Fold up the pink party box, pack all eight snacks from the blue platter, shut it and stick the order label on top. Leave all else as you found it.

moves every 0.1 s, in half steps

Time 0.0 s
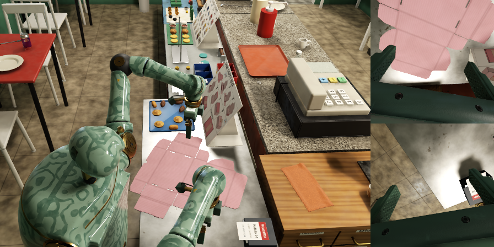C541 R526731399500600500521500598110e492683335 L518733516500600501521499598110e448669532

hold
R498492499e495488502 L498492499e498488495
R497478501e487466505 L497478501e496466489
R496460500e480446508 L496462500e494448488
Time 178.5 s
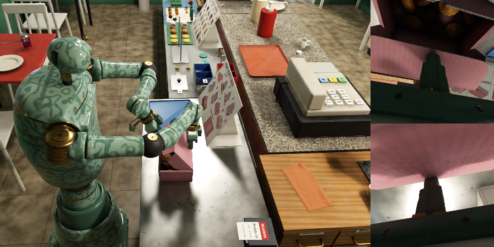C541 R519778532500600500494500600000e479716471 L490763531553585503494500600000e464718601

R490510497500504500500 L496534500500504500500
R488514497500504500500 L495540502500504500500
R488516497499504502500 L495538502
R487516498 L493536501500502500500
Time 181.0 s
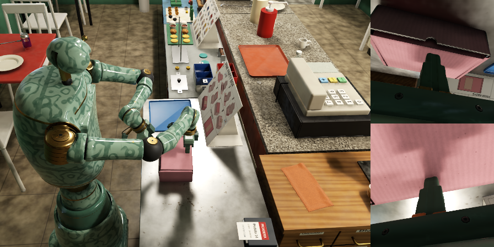C541 R515784531499600500497500600000e478720470 L481777531553585502498500600000e461729602

L551542500500498500500
L542546500
R503504495 L518536500
R509474478 L503520499
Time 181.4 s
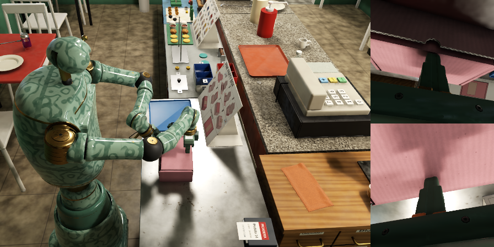C541 R515784531499600500497500600000e479720470 L488784531554584502497500600000e459734602

R514440453 L502514501499502502500
R515434427501498498500 L505488504503510504500
R510450410499494497514 L509460509508518506500
R507464399492484494508 L517456515511534510500
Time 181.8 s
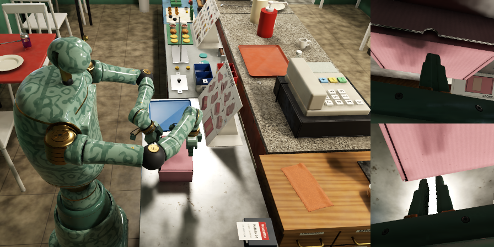C541 R519772515502600499493501600014e481714454 L490779532551586499507496600000e459730604

R503474393486474489500 L523472522514548511500
R503482388480462482500 L527482526516552512500
R504488386477456478514 L528486525518554513500
R504488386477454478500 L528486525518554513500
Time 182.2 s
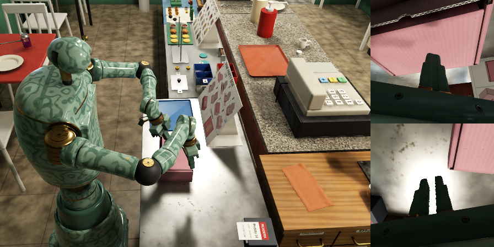C541 R520768494516598490471515594011e479711434 L495776537541591493541489591000e458724612

R506488385476452477517 L526486524518554513500
R509490389476452477500 L525486526518554513500
R515490392477454478508 L526486528518554513500
R522490395477456478500 L527484526518554513500e504488500
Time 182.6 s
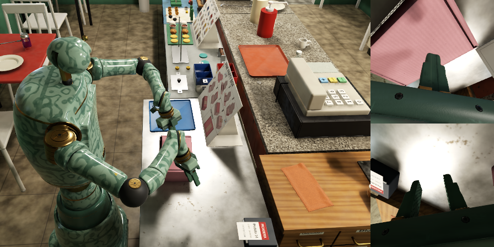C541 R523766468541590483442539572036e470712414 L501772544526596491578485561000e458719614

R529490398477456478509 L527484526518554513500
R536492402479458479500 L526486528518554513500
R542492403479458479508e435498433 L527484531519554511500
R546494405481458480500 L528486529519554511500
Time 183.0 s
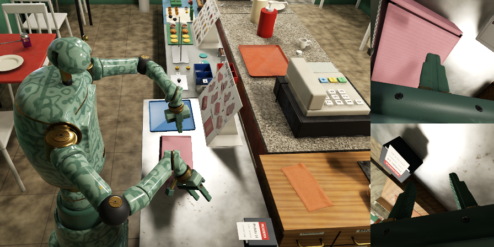C541 R532764446559579486432559543053e457713398 L507769550513599496597489523000e459716612

R550494404481458480509 L526486528516552512500
R551494407481458480500 L516492517512532508500
R551494409482458478508
R549494408482460478500
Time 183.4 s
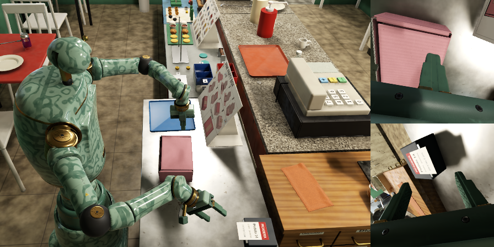C541 R544763426574568496433573512070e445713389 L510768553507600501600493503000e461715609

R546494413483462481500 L497498501
R529496445489476486500
hold
R500498500
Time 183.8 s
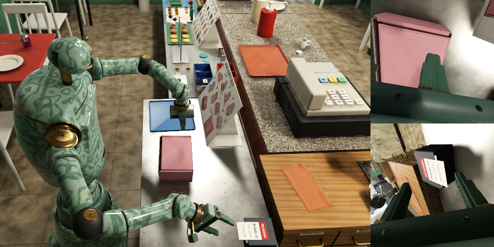C541 R549762417579561503439579497070e441712386 L510768553507600501600493503000e461714609

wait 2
R500500500
R500500500
R500500500
R500500500
hold
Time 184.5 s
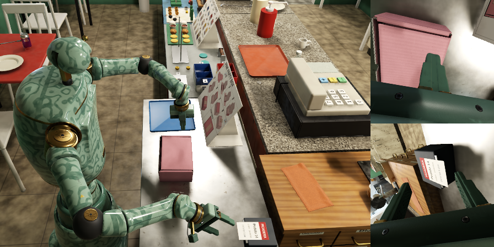C541 R549763417579561503439579498070e441712386 L510768553507600501600493503000e461714609

hold
R507522512500500487486
R518544527500500473473
R521554535500498467500
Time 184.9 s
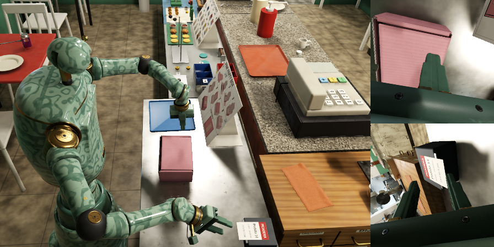C541 R552769420586551503449586498043e442717388 L510768553507600501600493503000e461714609

R521552535500498467491
R521546530501500470500
R528540525501500474500
R537530516501500480500
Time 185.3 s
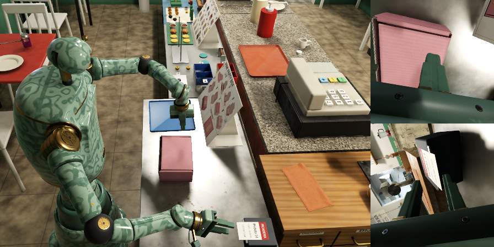C541 R558779426594533504467594499034e444732394 L510768553507600501600493503000e461714609

R544524510501500485496e525544541
R548518506499500488500
R547512505499500493500
R528508502
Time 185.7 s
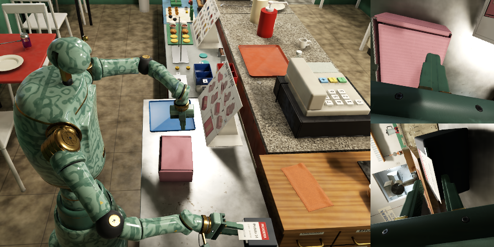C541 R568783427596527504473596499030e450740403 L510768553507600501600493503000e461714609

R509502500
hold
hold
R499498502500500500470
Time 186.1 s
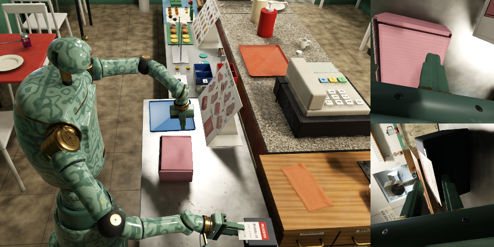C541 R568783427596526503474596499030e451741404 L510768553507600501600493503000e461714609

hold
hold
hold
hold
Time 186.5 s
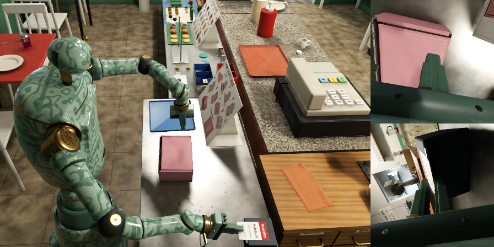C541 R568782427596526503474597499001e451741404 L510768553507600501600493503000e461714609

hold
R498500499
R498486499500500504500
R496466498498500508500
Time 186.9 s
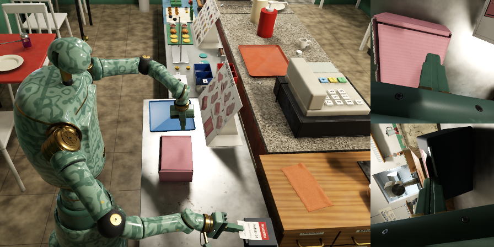C541 R568781427596527503473596499000e451739403 L510768553507600501600493503000e461715609

R492446498499500511500
R485436499500500513500
R480428499499500515500
R480426499498500517500
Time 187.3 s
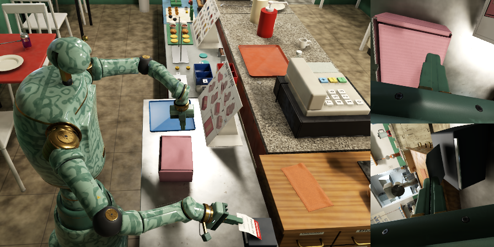C541 R566768427593536503464593499000e451726396 L510768553507600501600493503000e461714609

R485450499500500513500
R493482501
hold
hold
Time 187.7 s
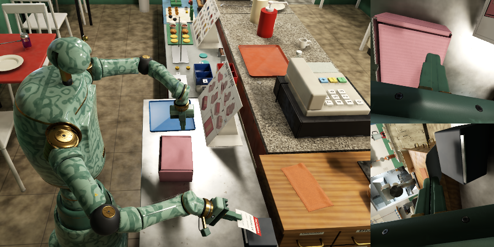C541 R564762427591541503459591499000e451719394 L510768553507600501600493503000e461715609

hold
hold
R497496501
hold
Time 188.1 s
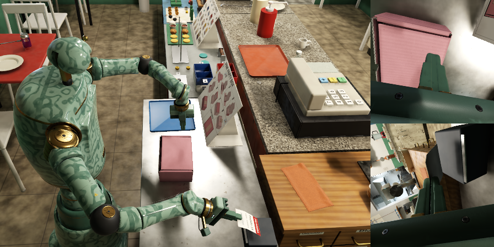C541 R564762427591541503459591499000e451719394 L510768553507600501600493503000e461714609

hold
hold
R470496534500500504500
R439494571499498506500
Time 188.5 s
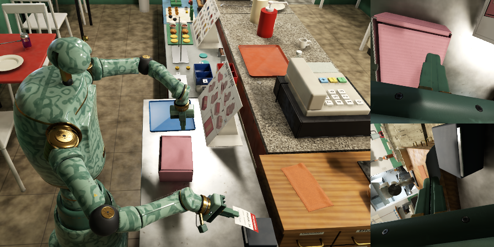C541 R559761432590543503457590498000e450719393 L510768553507600501600493503000e461715609

R429494583498500508500e492494494
R429496583500500509500e500496500
R431496584500500509500e508500506
R429498583499500511500
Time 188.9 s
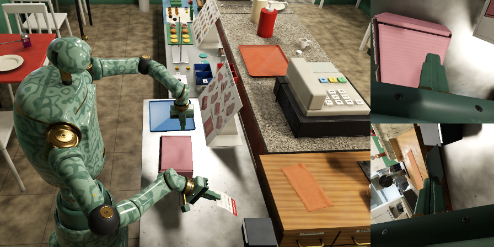C541 R544760450587548503452588498000e449718393 L510768553507600501600493503000e461714609

R429496583499500511500
R428494585500500509500
R429494583500500509500
R429496583499500511500
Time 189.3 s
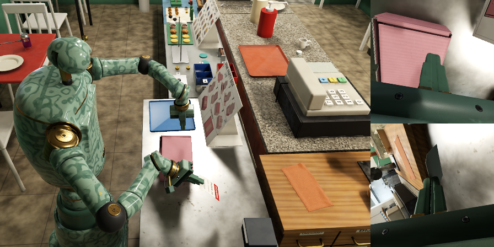C541 R528759467584554503446584498000e454721397 L510768553507600501600493503000e461714609

R429496583499498511500
R428496585500500509500e546518553
R430496586500500509500
R432496585500500509500
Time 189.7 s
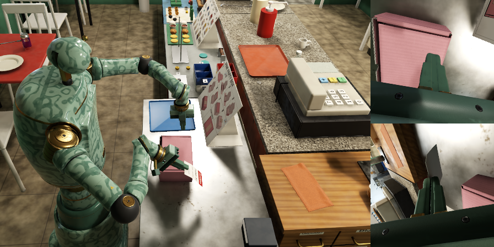C541 R513759485580560504440580497000e463726408 L510768553507600501600493503000e461714609

R440496589500500509500
R449496593499500506500
R460498596500500504500e542522607
R473500598500500504500
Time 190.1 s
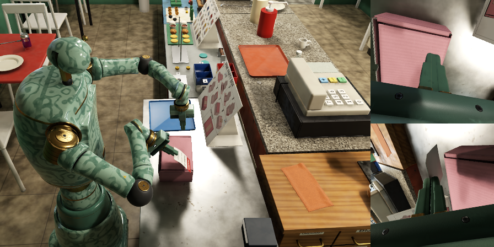C541 R502758505577564504436577497000e472732429 L510768553507600501600493503000e461714609

R484502603
R493504603
R493508592
R495514575
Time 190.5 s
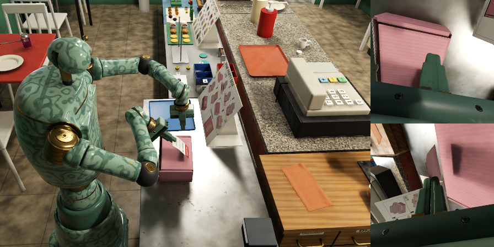C541 R500760526576565503435576497000e475735452 L510768553507600501600493503000e461714609

R494524544
R493532514
R488534501
R483530498 L500502496496498500500
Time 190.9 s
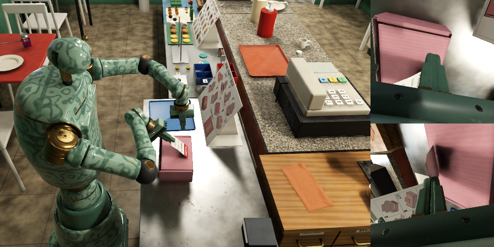C541 R499765530576565503435576497000e474738458 L510768553507600501600493503000e461714609

R480530499 L504508482488498503500
R480530499 L509516467481500507500
R483532498 L514526447476502508500
R483532498e494510499 L514536434474502508500
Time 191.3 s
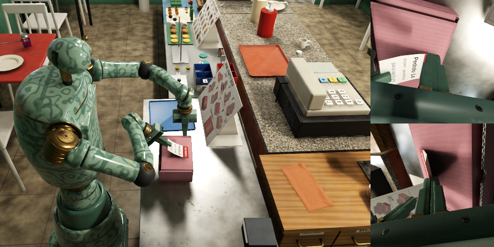C541 R495773530576565503436576497000e472742457 L513773544502599485600499504000e462719606

R483530498e496508500 L511546427482500505500
R485528499 L506554427491500500500
R490520497 L502554441
L499544464
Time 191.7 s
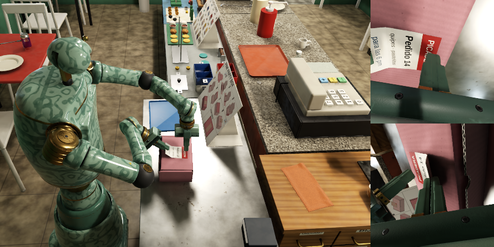C541 R492778529576564504436576497000e471744458 L514784531500598480600500504000e464727595

R498502499 L499526484
hold
hold
hold
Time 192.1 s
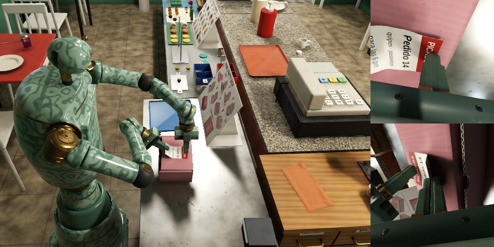C541 R492779529576564503436576497000e471744457 L514785530501598480600500504000e464729593

hold
hold
R498498499500500500514
R498500499500500500509
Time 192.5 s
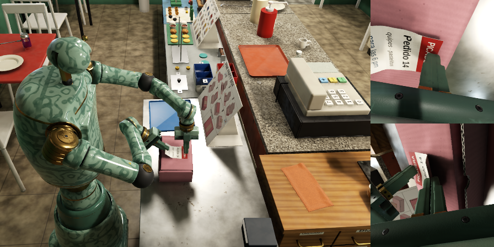C541 R492779529576564503436577497000e471744457 L514785530501598480600500504000e464729593

hold
hold
hold
R500498500
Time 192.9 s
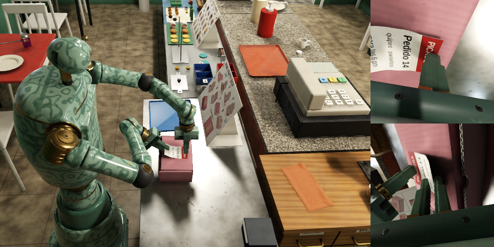C541 R492779529576564503436576497008e471744457 L514785530501598480600500504000e464729593

R488492501498500508500
R467480500499500521500
R461474479500500533512 L500498500
R478474440500500538500 L499484502
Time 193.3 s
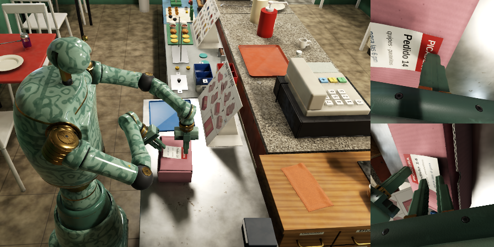C541 R486775526564577503423564497020e470745456 L514785530501598479600500504000e464729593

R498480412500500538519 L487480500
R505484402498500537500 L461488499
R509486402497502539512 L456506499
R518484402497502539500 L475522501
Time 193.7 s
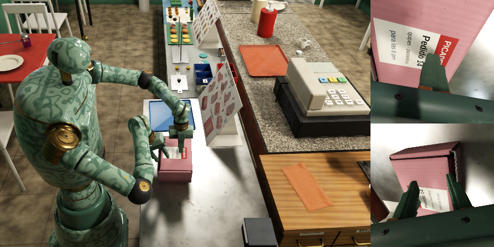C541 R488771506540592502409540496044e471739436 L507784530502598479600499504000e463728598

R531484404499500539512 L494524499
R542486409500500538500e481476429 L498514499
R549486417498502537512e487476449 L498504499
R553486421498502537500e494470466 L496488500
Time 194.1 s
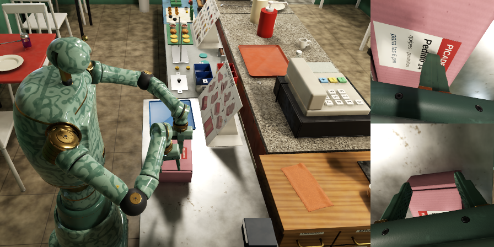C541 R496769489516599501401516495068e467734421 L507785530502598480600499504000e462729598

R555484427499500530512e499472475 L483482498499500502500
R553484428499500520500e498478481 L461488499
R539488446 L456506499
R518494476499502502500 L476520499
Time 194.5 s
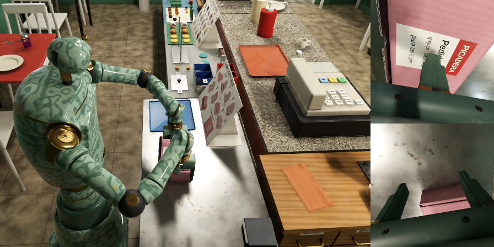C541 R508766474500600501400500495080e467729416 L500784529501598479600500504000e461729601

L491524500
R499500502498500499500
L497506501
L497490501
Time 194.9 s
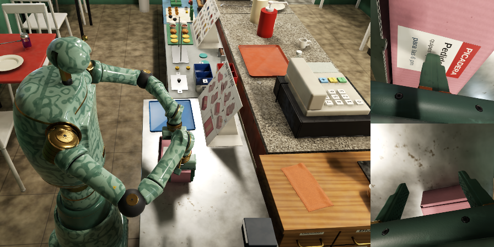C541 R508766474500600500400500496080e467729416 L500785529501598479600500504000e461730601

L482484500
L461488499
L456506499
L476522499
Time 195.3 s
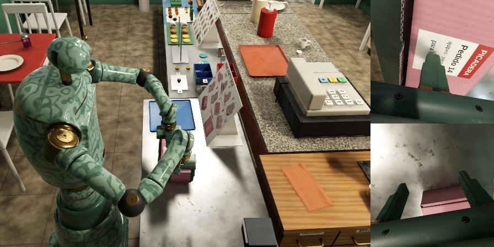C541 R508766474500600500400500496080e467729416 L493785529501598479600500504000e460729604

L494522499
L498516499
hold
hold
hold
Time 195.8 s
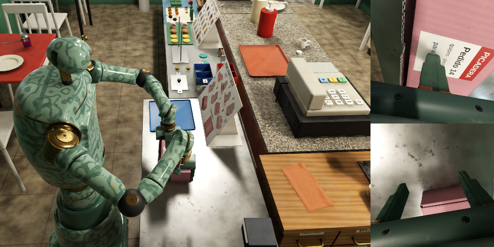C541 R508766474500600500400500496080e467729416 L493785529501598479600499504000e459730604

hold
R503500499
hold
hold
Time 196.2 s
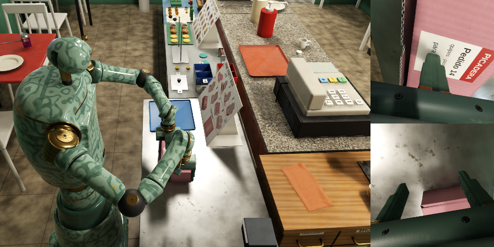C541 R508766474500600500400500496080e467729416 L493786529501598479600500504000e459731604

R500500500
hold
hold
L501466507
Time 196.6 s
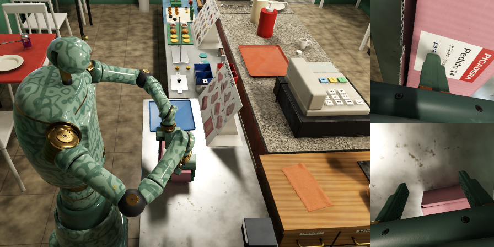C541 R508766474500600500400500496080e467729416 L493786529501598479600500504000e459731604

L506428516500500500526
L515416534
L520426550500500500538
L528432562
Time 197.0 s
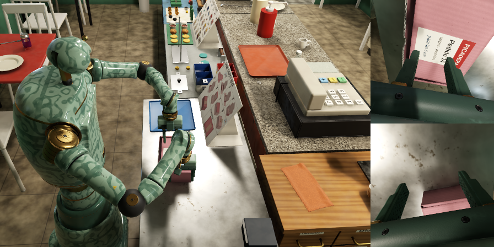C541 R508766474500600500400500496080e467729416 L495773534501598479600499504040e460721610

L530434568500500500527
L530434568
L526440561
L515464538
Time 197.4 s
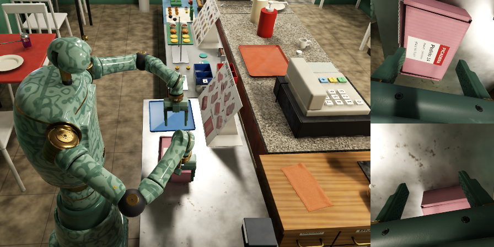C541 R508766474500600500400500496080e467729416 L501758549502598479600499504080e457712618

L505488513
hold
hold
hold
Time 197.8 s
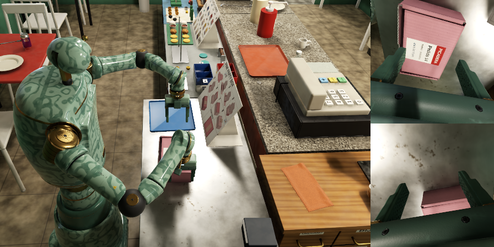C541 R508766474500600500400500496080e467729416 L503756552501598479600500504080e456711618

hold
hold
hold
hold
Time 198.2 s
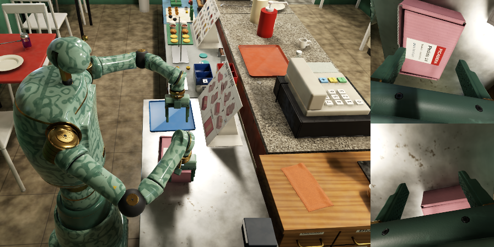C541 R508766474500600500400500496080e467729416 L503756552501598479600500504080e456711618

hold
hold
hold
hold
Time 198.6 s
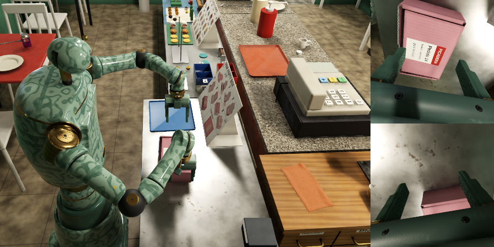C541 R508766474500600500400500496080e467729416 L503756552501598479600500504080e456711618

done
